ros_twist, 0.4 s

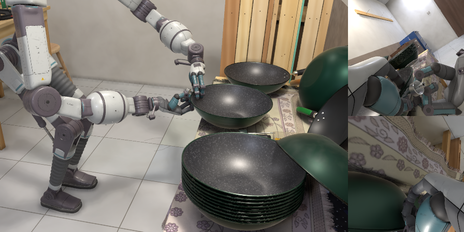R 658 76 635, 78 26 56, 37 54 -76, 0, tips 19 50 132, 31 63 134, 9 55 93. L 672 106 629, 20 -47 -86, -25 82 -51, 4, tips 25 -55 153, 26 -95 156, 4 -64 151. Base. Camera 923 -1478 1347, -20 87 -46, 97 23 2

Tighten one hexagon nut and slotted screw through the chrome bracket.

right_twist: {linear: {x: 0.000, y: 0.000, z: 0.000}, angular: {x: 0.00, y: 0.00, z: 0.00}}
right_gripper: {position: 0.000}
right_thumb: {thumb_x: -0.011, thumb_y: -0.016, thumb_z: 0.003}
right_index: {index_x: 0.010, index_y: 0.015, index_z: 0.002}
right_middle: {middle_x: 0.000, middle_y: 0.000, middle_z: 0.000}
left_twist: {linear: {x: 0.000, y: 0.000, z: 0.000}, angular: {x: 0.00, y: 0.00, z: 0.00}}
left_gripper: {position: 0.000}
left_thumb: {thumb_x: 0.000, thumb_y: 0.000, thumb_z: 0.000}
left_index: {index_x: -0.002, index_y: 0.003, index_z: 0.000}
left_middle: {middle_x: 0.000, middle_y: 0.000, middle_z: 0.000}
cmd_vel: {linear: {x: 0.000, y: 0.000}, angular: {z: 0.000}}
